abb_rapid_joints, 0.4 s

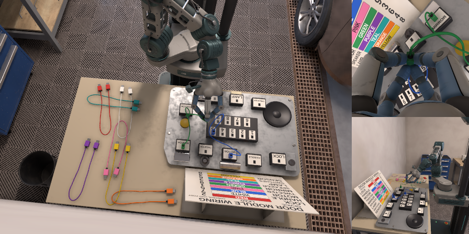R joints 58 -129 -5 133 40 23 -133, 447 102 179, 66 10 -74, -75 8 -66, 9, tips 0 -19 156, 18 0 156, 0 10 153, -10 0 152. Torso joints 593. Base. Camera 830 6 1074, -38 -3 -93, -11 99 1
MoveAbsJ [57.9,-128.7,-5.5,133.4,40.1,23.0,-132.9], vmax, fine, tool0;
g_MoveTo 9.3;
Set_thumb [0.0,-18.7,156.1];
Set_index [18.4,0.0,156.1];
Set_middle [0.0,9.6,153.2];
Set_ring [-9.6,0.0,152.4];
Set_torso [593.1];
Set_base [0.0,0.0,0.0];

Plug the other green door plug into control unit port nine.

MoveAbsJ [43.2,-130.6,-7.7,134.8,42.6,36.0,-154.2], vmax, fine, tool0;
g_MoveTo 0.0;
Set_thumb [0.0,-1.4,146.3];
Set_index [-8.6,0.0,139.9];
Set_middle [0.0,-9.1,140.3];
Set_ring [7.3,0.0,141.4];
